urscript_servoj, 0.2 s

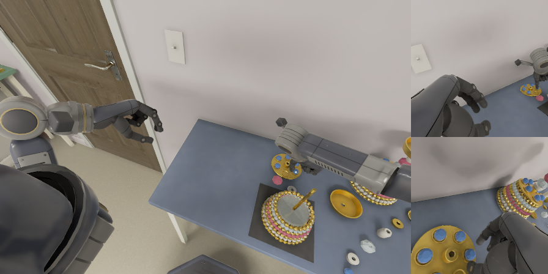R joints 21 78 -105 77 49 -92 123, 553 -168 40, 0 0 -100, 50 -87 0, 17, tips 15 24 125, 15 69 125, 6 43 74, -10 40 66, -22 39 60. L joints 88 37 -34 127 93 -100 10, 342 263 283, 17 -54 -82, -94 17 -30, 19, tips 15 -30 124, 24 -64 125, 6 -64 125, -10 -40 66, -21 -40 59. Torso joints 590. Base. Camera 106 29 627, 60 23 -76, 36 -93 0
servoj([0.3678, 1.3647, -1.8365, 1.3431, 0.8632, -1.6085, 2.1497]) # right
rq_move(209) # right
set_thumb([0.015, 0.024, 0.125]) # right
set_index([0.015, 0.069, 0.125]) # right
set_middle([0.006, 0.043, 0.074]) # right
set_ring([-0.010, 0.040, 0.066]) # right
set_little([-0.022, 0.039, 0.060]) # right
servoj([1.5368, 0.6464, -0.5900, 2.2194, 1.6197, -1.7533, 0.1663]) # left
rq_move(203) # left
set_thumb([0.015, -0.030, 0.124]) # left
set_index([0.024, -0.064, 0.125]) # left
set_middle([0.006, -0.064, 0.125]) # left
set_ring([-0.010, -0.040, 0.066]) # left
set_little([-0.021, -0.040, 0.059]) # left
set_torso([0.590])
set_base([0.000, 0.000, 0.0000])

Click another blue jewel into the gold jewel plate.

servoj([0.3629, 1.3446, -1.8450, 1.3264, 0.8481, -1.5938, 2.1537]) # right
set_thumb([0.016, 0.024, 0.125]) # right
set_middle([0.007, 0.043, 0.074]) # right
set_little([-0.021, 0.039, 0.060]) # right
set_little([-0.021, -0.040, 0.058]) # left
set_base([0.000, 0.000, 0.0001])
